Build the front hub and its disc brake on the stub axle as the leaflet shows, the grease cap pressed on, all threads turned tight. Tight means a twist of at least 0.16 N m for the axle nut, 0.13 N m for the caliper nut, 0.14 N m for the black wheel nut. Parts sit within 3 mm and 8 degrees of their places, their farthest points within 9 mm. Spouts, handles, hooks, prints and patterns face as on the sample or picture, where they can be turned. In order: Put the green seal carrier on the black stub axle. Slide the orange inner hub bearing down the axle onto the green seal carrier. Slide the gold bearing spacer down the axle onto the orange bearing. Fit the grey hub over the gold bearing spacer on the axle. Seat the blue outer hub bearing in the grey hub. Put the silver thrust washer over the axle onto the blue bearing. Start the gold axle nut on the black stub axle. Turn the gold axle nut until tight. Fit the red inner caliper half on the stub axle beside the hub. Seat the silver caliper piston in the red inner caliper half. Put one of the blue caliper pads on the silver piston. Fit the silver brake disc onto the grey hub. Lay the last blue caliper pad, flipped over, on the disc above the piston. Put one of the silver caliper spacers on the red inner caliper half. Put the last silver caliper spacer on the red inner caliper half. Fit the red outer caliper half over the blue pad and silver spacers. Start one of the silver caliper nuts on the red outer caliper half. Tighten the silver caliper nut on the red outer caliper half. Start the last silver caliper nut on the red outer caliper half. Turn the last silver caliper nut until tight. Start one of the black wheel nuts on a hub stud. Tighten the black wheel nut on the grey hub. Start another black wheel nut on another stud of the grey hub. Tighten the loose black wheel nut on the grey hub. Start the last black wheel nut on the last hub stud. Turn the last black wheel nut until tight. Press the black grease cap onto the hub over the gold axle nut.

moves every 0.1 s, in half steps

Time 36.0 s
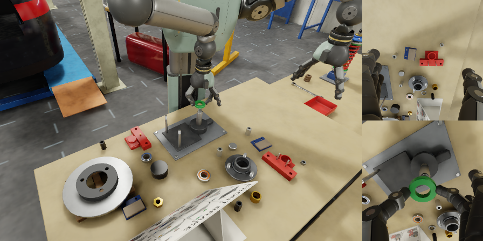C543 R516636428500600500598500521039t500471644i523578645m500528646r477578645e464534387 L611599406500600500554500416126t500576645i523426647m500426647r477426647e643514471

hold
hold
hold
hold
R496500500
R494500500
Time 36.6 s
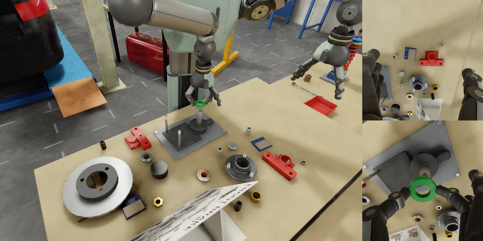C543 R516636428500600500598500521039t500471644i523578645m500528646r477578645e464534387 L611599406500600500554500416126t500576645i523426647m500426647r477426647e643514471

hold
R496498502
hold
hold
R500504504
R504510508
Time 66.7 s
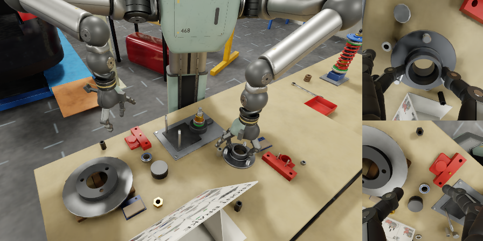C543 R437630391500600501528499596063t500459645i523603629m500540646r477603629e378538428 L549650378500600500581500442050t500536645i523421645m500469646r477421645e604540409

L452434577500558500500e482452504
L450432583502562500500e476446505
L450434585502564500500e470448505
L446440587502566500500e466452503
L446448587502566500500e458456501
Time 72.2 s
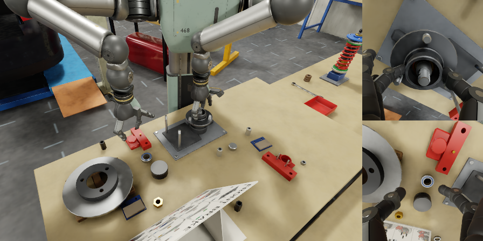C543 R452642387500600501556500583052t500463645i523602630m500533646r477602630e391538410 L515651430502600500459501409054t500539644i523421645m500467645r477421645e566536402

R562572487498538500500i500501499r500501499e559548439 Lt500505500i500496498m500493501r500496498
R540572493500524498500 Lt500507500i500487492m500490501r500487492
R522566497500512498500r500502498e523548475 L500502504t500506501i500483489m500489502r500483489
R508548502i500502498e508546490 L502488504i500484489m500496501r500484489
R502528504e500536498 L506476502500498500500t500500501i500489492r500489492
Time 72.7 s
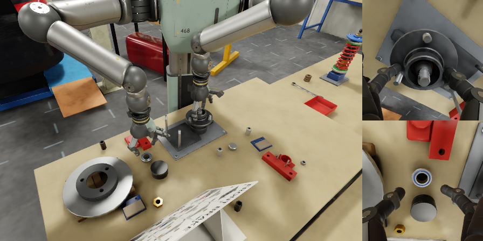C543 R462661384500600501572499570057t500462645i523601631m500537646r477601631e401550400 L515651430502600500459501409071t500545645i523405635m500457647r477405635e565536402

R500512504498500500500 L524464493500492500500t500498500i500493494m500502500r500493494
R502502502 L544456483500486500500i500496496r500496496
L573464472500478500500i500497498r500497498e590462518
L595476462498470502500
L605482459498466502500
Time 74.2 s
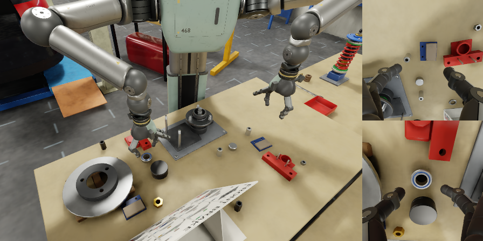C543 R462662385500600500572500570057t500462645i523601631m500537646r477601631e400553400 L591633415500600500541500409067t500544645i523398629m500458647r477397629e645532453

L586486510500474498500
L560488509498482500500
L534492505498488498500
L516496504500494498500
hold
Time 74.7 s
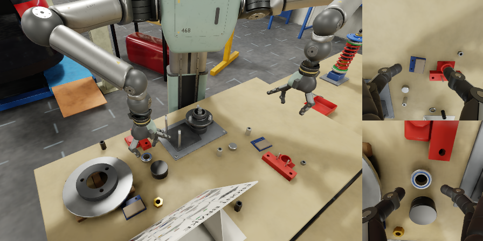C543 R462662385500600500572500570057t500462645i523601631m500537646r477601631e400553400 L606631416500600500555500416067t500544645i523398629m500458647r477397629e652538468

hold
hold
hold
hold
L498500500
R498500502 L496500500e496490492
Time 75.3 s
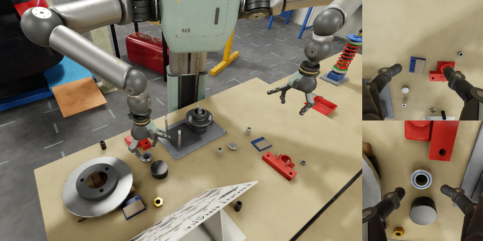C543 R462662385500600500572500570057t500462645i523601631m500537646r477601631e400553400 L606631416500600500555500416067t500544645i523398629m500458647r477397629e652538468

hold
hold
R498498502
hold
R498504500
R498512500
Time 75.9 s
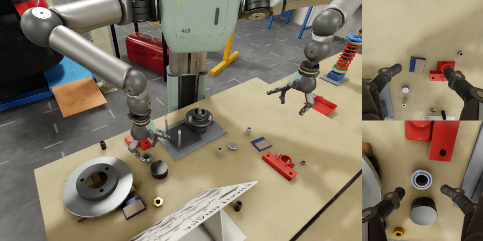C543 R462663385500600500572500570057t500462645i523601631m500537646r477601631e400553400 L605631416500600500554500416067t500544645i523398629m500458647r477397629e651537468

R498522502
R498530502
R498532500
R498528500
R500522502
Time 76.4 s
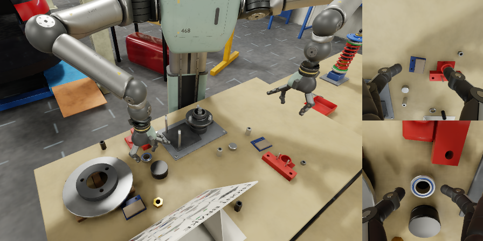C543 R461670384500600500572500570057t500462645i523601631m500537646r477601631e402557399 L605631416500600500555500416067t500544645i523398629m500458647r477397629e651537468

R500516502
R498510502t500503500i500502498m500497500r500502498
Rt500507500m500493500
R500500502t500510500m500490500
Rt500502500i500502498m500498500r500502498
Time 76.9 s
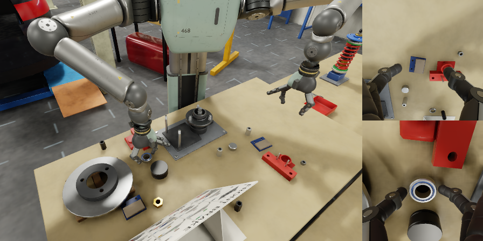C543 R461673384500600500572500570047t500467645i523600631m500531646r477601631e402559399 L605631416500600500554500416067t500544645i523398629m500458647r477397629e651537468

Rt500507499i500501499m500490498r500500499
Rt500512497i500498502m500482495r500497502
Rt500516496i500495504m500477493r500495504
Ri500493505m500479494r500495504
R498496502t500516496i500493505m500478494r500496503
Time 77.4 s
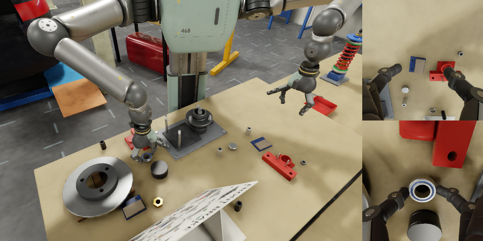C543 R461673384500600500572500570040t500470645i523595636m500528646r477593638e402559399 L605631416500600500555500416067t500544645i523398629m500458647r477397629e651537468

R498492502i500493505
R500488502i500493504r500498501
R500484502i500494504m500477493r500498501
R498474502
R500458502i500496502r500496502e498474502
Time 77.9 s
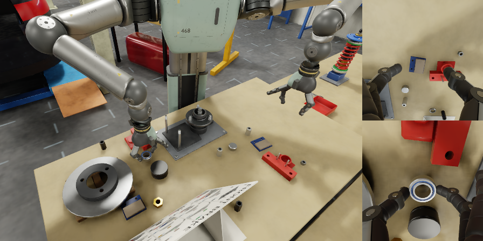C543 R461669384500600500572500570040t500470645i523586642m500528646r477589640e401557399 L605631416500600500554500416067t500544645i523398629m500458647r477397629e651537468

R504442506500496500500i500498501r500495503e498462502
R510426510500492500500
R520416520500488500500i500498501r500496502
R535408529500480500500
R551414543500470500500
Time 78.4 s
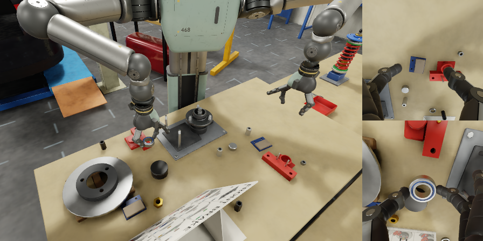C543 R466649388501600500564500576040t500470645i523582643m500528646r477582643e401546400 L605631416500600500555500416067t500544645i523398629m500458647r477397629e651536467

R565432554500462500500r500497501e551454475
R576448562500456500500e573456466
R582458566500452502500 L500498502
R584468570502450500500i500499500r500498501
R584478572502450500500
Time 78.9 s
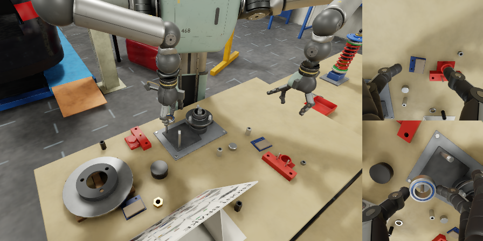C543 R487636405500600500528500596040t500470645i523581644m500528646r477579645e421535391 L605631416500600500554500416067t500544645i523398629m500458647r477397629e651537468

R584486570500450500500i500498501
R584494572500450498500i500497501
R580498568502454498500e618494489
R572500562502458500500
R559504553500464500500
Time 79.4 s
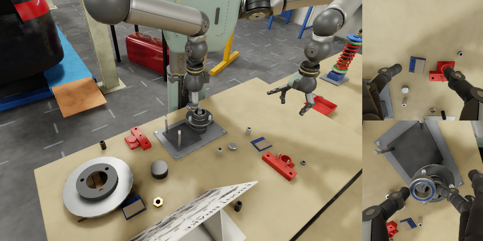C543 R509634423499600500483500599040t500470645i523578645m500528646r477578645e454533386 L606631416500600500554500416067t500544645i523398629m500458647r477397629e651537467

R547512541500472498500
R529514525500480498500
R512514514
R502510506
hold
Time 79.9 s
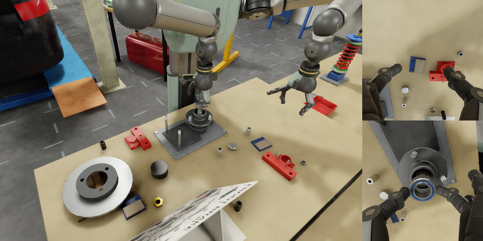C543 R517638429500600500469500595040t500470645i523577645m500528646r477578645e467536387 L605631416500600500554500416067t500544645i523398629m500458647r477397629e651537467

R498500502
hold
hold
R496508500502500500500
R496518500
R498526502
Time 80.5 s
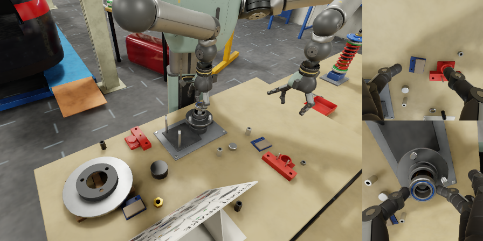C543 R517640429500600501469499595040t500470645i523577645m500528646r477578645e466538386 L606631416500600500555500416067t500544645i523398629m500458647r477397629e651537467

R498528502
R498522502
R498514502
R498510502
R498508502
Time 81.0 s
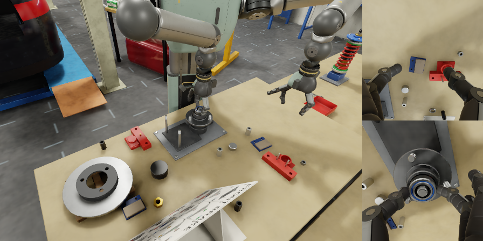C543 R517645429500600501469499595040t500470645i523577645m500528646r477578645e468542386 L606631416500600500555500416067t500544645i523398629m500458647r477397629e651537467

R498508502
hold
hold
R496502502t500511497m500483495
R496500502t500504499m500494499
R498500502t500499500m500500501
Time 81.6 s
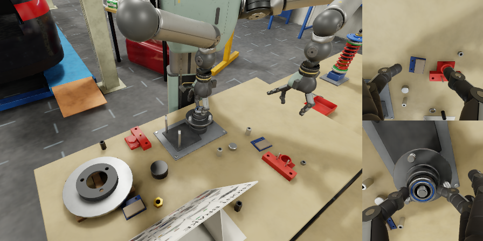C543 R517646429500600501469499595042t500469645i523577645m500529646r477578645e468543386 L606631416500600500555500416067t500544645i523398629m500458647r477397629e651537467

Rm500501500
hold
R496498502t500499500m500501499
R496490502t500497500m500503500
R496482502t500502500i500525484m500497500r500524484
R498478502t500509499i500521487m500487498r500521487
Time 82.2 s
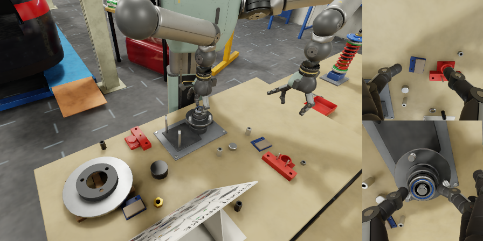C543 R517643429500600501469499595044t500468645i523590639m500529646r477589639e467541386 L605631416500600500554500416067t500544645i523398629m500458647r477397629e651537467

R496480504498500500500t500515497i500510494m500479495r500510494
R498488504t500500501i500508493m500501501r500509493
Rt500499501m500505502r500506495
Rt500500502i500506495m500504503
Rt500504501m500497501
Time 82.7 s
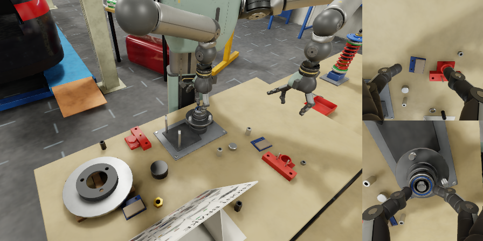C543 R517641430500600500469500595031t500474645i523602629m500523647r477602630e467539386 L606631416500600500555500416067t500544645i523398629m500458647r477397629e651537467

Rt500505500
Rt500506500m500495500
Rt500503499m500496499
Rt500509497i500497502m500487496r500497503
Rt500503500i500500501m500498500r500501500
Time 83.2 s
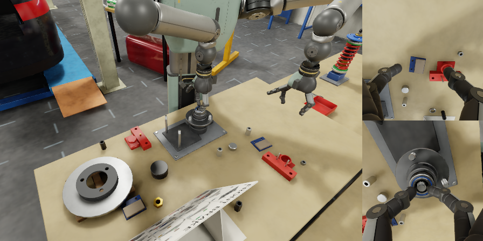C543 R517642430500600500469500595013t500482644i523601630m500513645r477602630e467539386 L605631416500600500554500416067t500544645i523398629m500458647r477397629e651537467

Rt500504499i500499501m500495499r500499501
Rt500499501i500501499m500504502r500501499
R496500502
R496506502
R498512502
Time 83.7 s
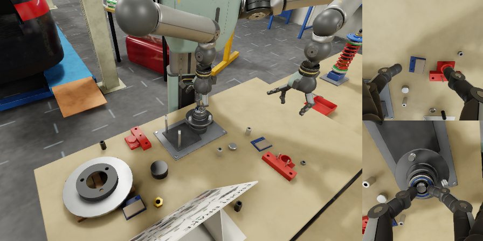C543 R517642430500600500469500595015t500483645i523602629m500515646r477601631e467540386 L605631416500600500555500416067t500544645i523398629m500458647r477397629e651537467

R500516502i500501500
R498524502
R498532502t500499501m500501501e506520498
R500538502e506524496
R500538502e508528496
